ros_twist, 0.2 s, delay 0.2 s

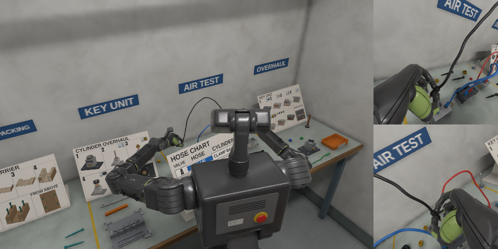R 678 -191 255, 40 78 -49, 89 -46 -1, 1, tips 19 35 106, 21 57 107, 6 45 63, -11 44 56, -22 42 51. L 622 83 212, 7 -79 -61, -100 -5 -5, 2, tips 17 -35 106, 19 -57 107, 7 -45 62, -10 -43 56, -22 -41 51. Base. Camera -531 252 1055, 84 -14 -52, -20 -98 -5

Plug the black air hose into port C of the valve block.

right_twist: {linear: {x: 0.067, y: -0.086, z: -0.205}, angular: {x: -0.04, y: 0.00, z: -0.25}}
right_gripper: {position: 0.000}
right_thumb: {thumb_x: 0.005, thumb_y: 0.025, thumb_z: -0.019}
right_index: {index_x: 0.007, index_y: -0.020, index_z: -0.015}
right_middle: {middle_x: 0.000, middle_y: 0.000, middle_z: 0.000}
right_ring: {ring_x: 0.000, ring_y: 0.000, ring_z: 0.000}
right_little: {little_x: 0.000, little_y: 0.000, little_z: 0.000}
left_twist: {linear: {x: 0.020, y: -0.054, z: -0.100}, angular: {x: 0.03, y: -0.08, z: 0.19}}
left_gripper: {position: 0.000}
left_thumb: {thumb_x: 0.000, thumb_y: 0.000, thumb_z: 0.000}
left_index: {index_x: 0.001, index_y: 0.001, index_z: -0.001}
left_middle: {middle_x: 0.000, middle_y: 0.000, middle_z: 0.000}
left_ring: {ring_x: 0.000, ring_y: 0.000, ring_z: 0.000}
left_little: {little_x: 0.000, little_y: 0.000, little_z: 0.000}
cmd_vel: {linear: {x: 0.000, y: 0.000}, angular: {z: 0.00}}
